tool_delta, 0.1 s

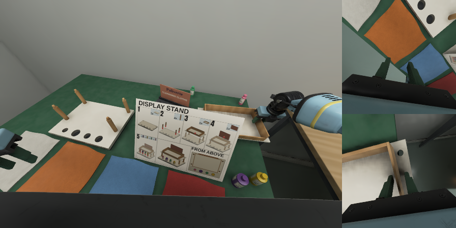R 511 527 419, 3 98 21, 99 0 -15, 30. L -450 348 123, 0 100 0, 95 0 31, 46. Base. Camera 1373, 0 74 67, 100 0 0

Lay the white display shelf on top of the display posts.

R499500504 L500500500
